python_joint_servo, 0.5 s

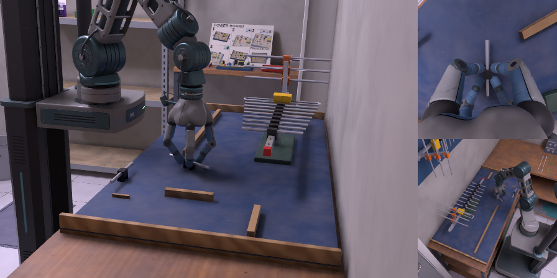R joints 64 -41 20 123 0 38 -38, 429 -278 42, -1 0 -100, 97 25 -1, 24, tips 0 -21 157, 22 0 157, 0 22 157, -21 0 157. Torso joints 584. Base. Camera 696 -1388 445, -18 94 -29, 98 20 3
arm.servo_j([1.116, -0.710, 0.346, 2.146, 0.003, 0.657, -0.665])
arm.gripper.move(0.024)
arm.move_thumb(0.000, -0.021, 0.157)
arm.move_index(0.022, 0.000, 0.157)
arm.move_middle(0.000, 0.022, 0.157)
arm.move_ring(-0.021, 0.000, 0.157)
torso.move(0.584)
base.move(0.000, 0.000, 0.000)

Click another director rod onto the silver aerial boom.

arm.servo_j([1.074, -0.649, 0.336, 1.891, 0.005, 0.919, -0.837])
arm.gripper.move(0.009)
arm.move_thumb(0.000, -0.014, 0.154)
arm.move_index(0.010, 0.000, 0.152)
arm.move_middle(0.000, 0.011, 0.152)
arm.move_ring(-0.010, 0.000, 0.152)
